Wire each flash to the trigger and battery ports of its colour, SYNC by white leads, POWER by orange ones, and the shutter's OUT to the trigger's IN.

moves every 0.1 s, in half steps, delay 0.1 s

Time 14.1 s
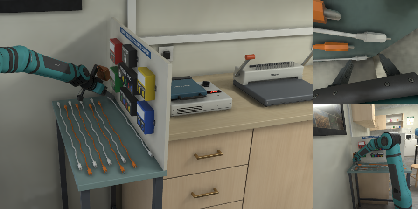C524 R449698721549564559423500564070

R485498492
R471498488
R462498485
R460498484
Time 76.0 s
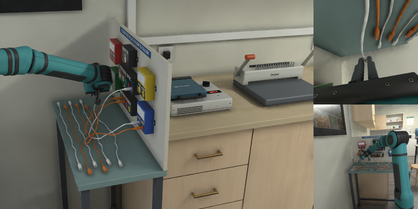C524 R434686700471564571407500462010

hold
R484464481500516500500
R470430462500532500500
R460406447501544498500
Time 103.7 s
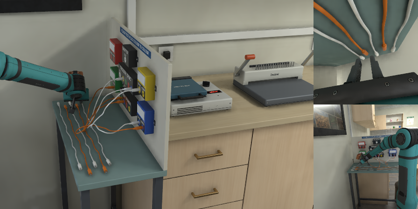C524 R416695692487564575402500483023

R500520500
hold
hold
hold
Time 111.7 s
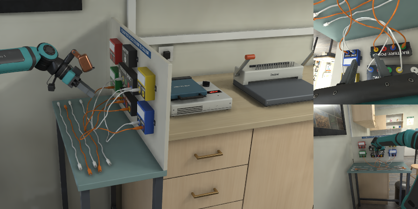C524 R446652614578563497490518598044

hold
hold
hold
R490504457504516500500
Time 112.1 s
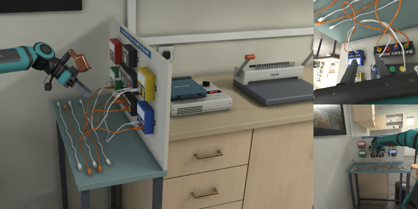C524 R445652613578563496491518598044

R480512416508532501500
R479522386510542499500
R488530386510542498500
R502540388510542499500
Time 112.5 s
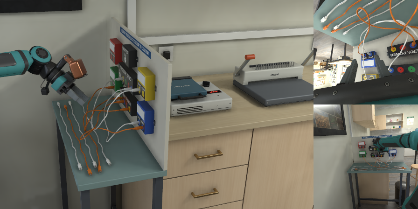C524 R442656596575563482513512598044

R511546391510544499500
R519556396508544498500
R527566403507544496500
R531574415507542495500
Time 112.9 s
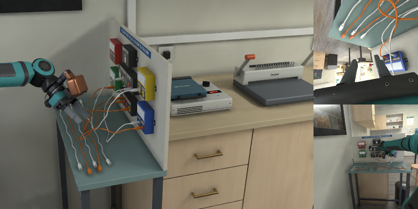C524 R445665578570564468537506593044

R535582426507542495500
R538588439507534496500
R536588452505526497500
R523560470
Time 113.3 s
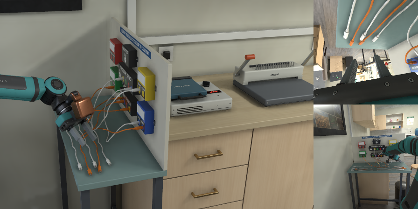C524 R453682564561565454560500580044

R509526486
R499502496500502500500
hold
R500498500
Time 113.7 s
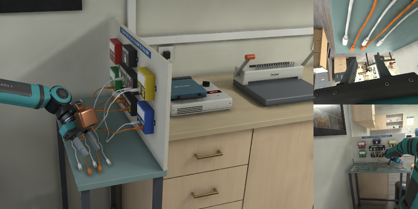C524 R454686562560564452562500578044

hold
hold
R516518485500500500494
R532536472
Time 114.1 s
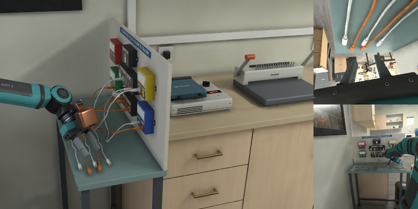C524 R455687562560564452562500578038

R541548468
R536546471
R521542481
R508534491
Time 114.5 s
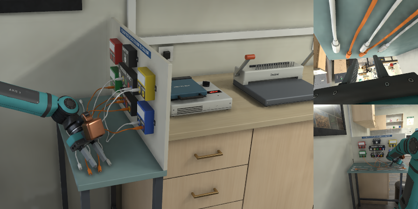C524 R462696556560565452562500578038

R499520498
hold
hold
hold
R499500498500500500461
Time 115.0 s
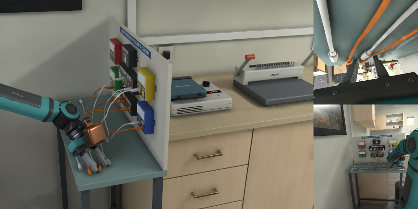C524 R462699556560564452562500578039

hold
hold
hold
R498496501
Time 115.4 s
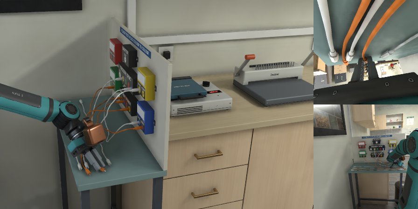C524 R462699556560564452562500578011

R491474505
R482450512
R464434526
R452436536
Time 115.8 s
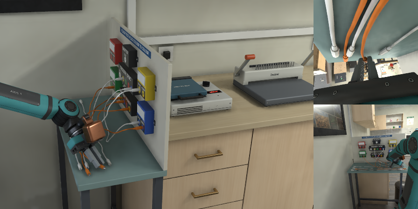C524 R460693558560564452562500578011

R461456528
R480480513
hold
hold
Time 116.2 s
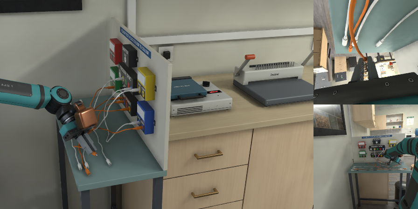C524 R454686563560564452562500578011

hold
R505460503500484500500
R513422510500468500500
R515394514502458499500
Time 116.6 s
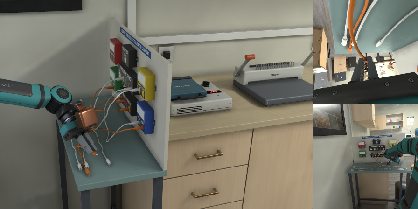C524 R455683563562564456558501582011

R518392517502456499500
R520392519501456497500
R521392521499454498500
R523394521499454498500
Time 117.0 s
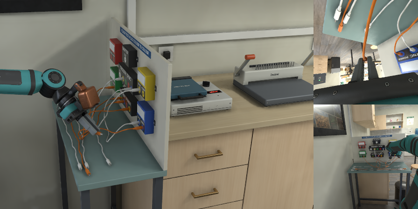C524 R459663567572565475532500595011

R526396524500456500500
R528400527502456498500
R532406528502456498500
R536416529500456498500
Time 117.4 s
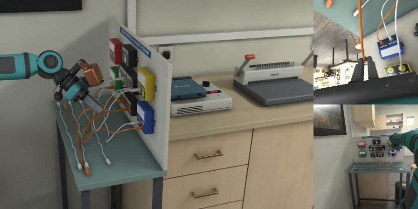C524 R464643572576565497504500600011

R542432530500456500500
R554462534500456500500
R566492536500460498500
R576520535500474498500
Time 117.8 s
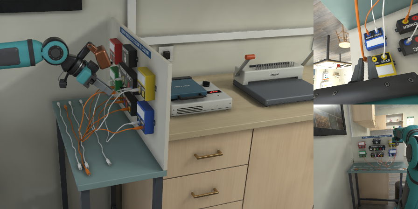C524 R472633578574565519475500597011

R574534532
R551528519
hold
hold
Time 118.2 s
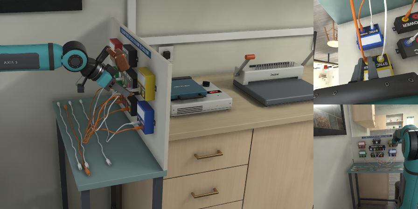C524 R485638583573564525468500595011

R496496499500500500500
hold
hold
hold
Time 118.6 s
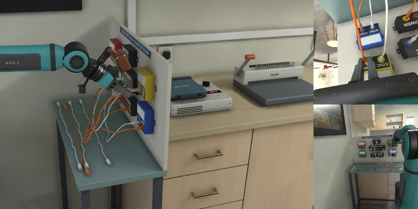C524 R485638583573564525468500595011

R500498500
R517498506501498498500
R533498514502496494500
R534498512
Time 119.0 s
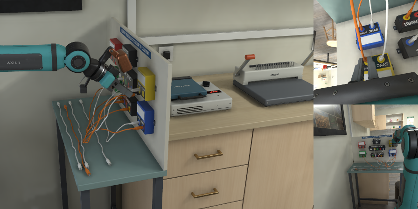C524 R488638584573563526467500594011

R523498508
R513498505
R511498504
R517498506
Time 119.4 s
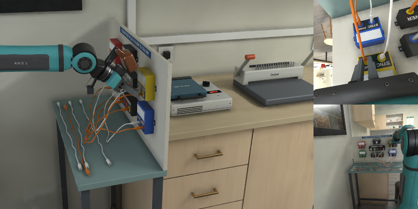C524 R492638586574562526466500594011

R524498509
R523498508
R517498506
R502498501501498496500
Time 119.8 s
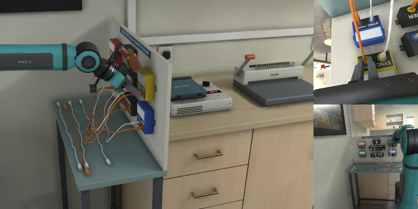C524 R494638586573564526466500594011

R494498498
R492498497
hold
hold
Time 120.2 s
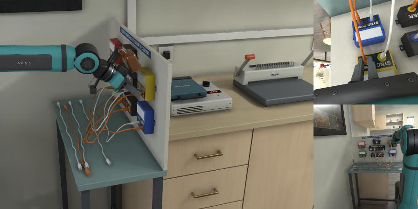C524 R494638586574562527466500594010

R496498500500500500510
R497498501
hold
R495494496
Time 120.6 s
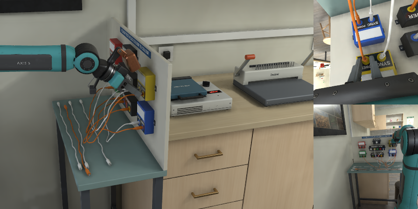C524 R493638587574562527466500594020

R473472488
R448450479500504500500
R430444470500516500500
R426456465500530500500
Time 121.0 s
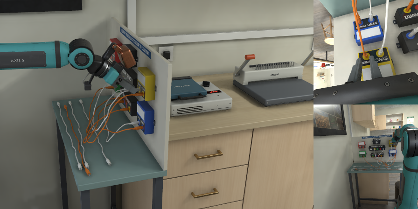C524 R486631583575562524469500595020

R430474463499538502500
R435486464499542502500
R440496462500542500500
R441504460500544500500
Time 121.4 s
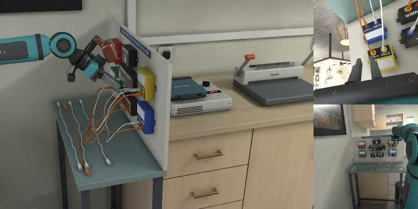C524 R473628577578563504494500600020

R440512457500544500500
R443522457500542502500
R446532457500542502500
R449538457500542502500
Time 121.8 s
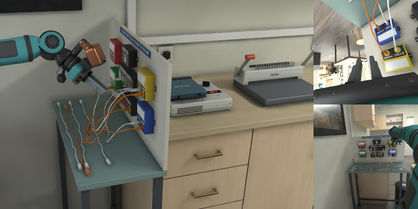C524 R464631570577563486519500598020

R451546458500544502500
R454556459501544502500
R460566462501544502500
R465572463499542503500
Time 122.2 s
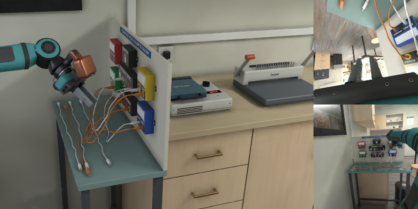C524 R454642561568563463548499587020

R470578466499542503500
R476584470499542503500
R482590473501544502500
R489594478501544502500
